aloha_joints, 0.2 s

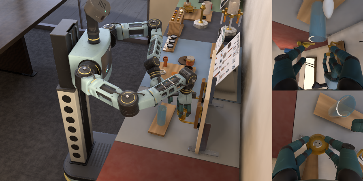R joints 85 34 -75 77 83 -101 -60, 559 -187 926, 1 0 -100, -21 98 0, 36, tips 20 -28 130, 19 24 130, -19 28 131, -19 -24 130. L joints 95 24 -103 115 -133 35 145, 450 -132 929, 39 -72 -58, 88 48 0, 65, tips 19 41 131, 19 -41 131, -19 -41 131, -19 40 131. Torso joints 615. Base. Camera 526 -1338 1950, -14 77 -62, 98 18 0
[1.662, 0.426, -1.800, 2.000, -2.324, 0.604, 2.528, 0.58, 0.019, 0.041, 0.131, 0.019, -0.041, 0.131, -0.019, -0.041, 0.131, -0.019, 0.040, 0.131, 1.489, 0.586, -1.303, 1.340, 1.445, -1.766, -1.048, 0.32, 0.020, -0.028, 0.130, 0.019, 0.024, 0.130, -0.019, 0.028, 0.131, -0.019, -0.024, 0.130, 0.615, 0.000, 0.000, 0.000]

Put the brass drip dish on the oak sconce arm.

[1.662, 0.426, -1.801, 2.000, -2.325, 0.603, 2.528, 0.59, 0.019, 0.040, 0.130, 0.019, -0.041, 0.131, -0.019, -0.041, 0.131, -0.019, 0.040, 0.131, 1.476, 0.589, -1.306, 1.343, 1.438, -1.751, -1.048, 0.19, 0.018, -0.003, 0.122, 0.022, -0.008, 0.116, -0.016, -0.010, 0.113, -0.016, 0.007, 0.116, 0.615, 0.000, 0.000, 0.000]
